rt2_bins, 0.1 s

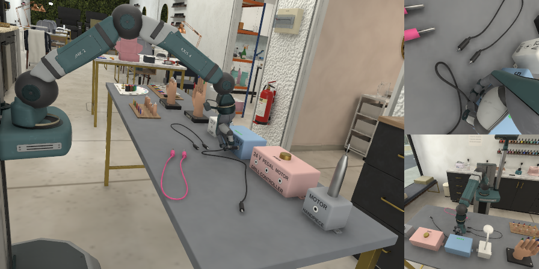R 645 -241 29, 12 -67 -74, 26 74 -62, 0, tips 18 38 106, 21 54 109, 6 45 62. Base. Camera 25 -990 396, 52 79 -32, 85 -50 14

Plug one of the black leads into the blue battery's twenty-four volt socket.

0 130 128 128 128 128 128 253 128 128 128 128 128 128 128 128 128 128 128 128
